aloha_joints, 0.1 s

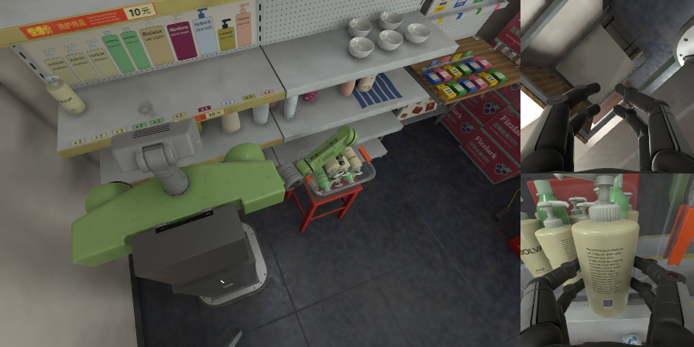R joints 78 10 57 46 67 -141 -107, 228 -682 758, 19 0 -98, 4 100 1, 65, tips 18 -41 146, 18 40 147, -18 40 146, -18 -41 146. L joints 1 -20 18 34 115 142 -104, -66 234 468, -97 14 -19, 4 -71 -71, 20, tips 18 18 146, 18 -18 147, -18 -18 147, -18 18 147. Torso joints 536. Base. Camera -298 -112 1863, 44 -16 -88, -34 -94 0
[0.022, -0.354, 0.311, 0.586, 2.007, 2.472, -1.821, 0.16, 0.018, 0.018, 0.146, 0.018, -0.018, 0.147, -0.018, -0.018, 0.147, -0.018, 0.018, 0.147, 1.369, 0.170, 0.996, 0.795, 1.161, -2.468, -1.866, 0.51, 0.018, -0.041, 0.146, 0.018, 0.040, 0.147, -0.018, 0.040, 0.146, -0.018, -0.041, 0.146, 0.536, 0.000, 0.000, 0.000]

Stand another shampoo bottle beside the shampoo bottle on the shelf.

[0.023, -0.352, 0.309, 0.586, 2.007, 2.470, -1.820, 0.15, 0.018, 0.018, 0.146, 0.018, -0.017, 0.146, -0.018, -0.018, 0.147, -0.018, 0.018, 0.146, 1.385, 0.191, 1.119, 0.672, 1.256, -2.509, -1.652, 0.40, 0.018, -0.015, 0.140, 0.018, 0.004, 0.137, -0.018, 0.004, 0.136, -0.018, -0.005, 0.136, 0.536, 0.000, 0.000, 0.000]
